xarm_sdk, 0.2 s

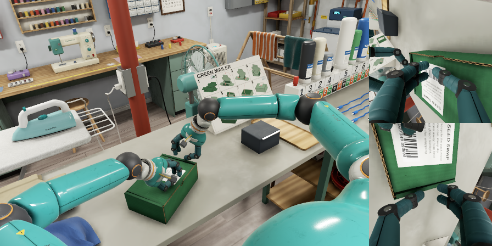R 645 -109 102, 44 25 -87, 75 43 50, 23, tips 0 -20 144, 12 20 147, -12 20 147. L 563 -29 96, 28 -66 -70, -26 65 -72, 5, tips 0 12 145, 12 -11 147, -12 -11 147. Base. Camera -50 245 674, 76 -41 -49, -52 -85 -9
right.set_servo_cartesian([645.4, -109.4, 102.2, 149.9, 0.0, 119.8])
right.set_gripper_position(153)
right.move_thumb(0.0, -19.9, 144.5)
right.move_index(11.5, 20.2, 147.0)
right.move_middle(-11.5, 19.6, 146.6)
left.set_servo_cartesian([562.8, -28.8, 95.8, -134.2, 0.3, -157.6])
left.set_gripper_position(34)
left.move_thumb(0.0, 11.6, 145.2)
left.move_index(11.5, -10.6, 146.7)
left.move_middle(-11.5, -10.6, 146.6)
base.move(0.0, 0.0, 0.0)

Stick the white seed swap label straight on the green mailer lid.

right.set_servo_cartesian([644.1, -110.5, 91.0, 150.6, 0.0, 119.8])
right.set_gripper_position(269)
right.move_thumb(0.0, -37.0, 148.2)
right.move_index(11.5, 20.3, 146.9)
right.move_middle(-11.5, 19.5, 146.2)
left.set_servo_cartesian([560.3, -29.6, 90.7, -134.5, -0.2, -157.7])
left.set_gripper_position(89)
left.move_thumb(0.0, 19.4, 147.7)
left.move_index(11.5, -10.8, 146.3)
left.move_middle(-11.5, -10.8, 146.1)
base.move(-0.1, -0.1, 0.0)
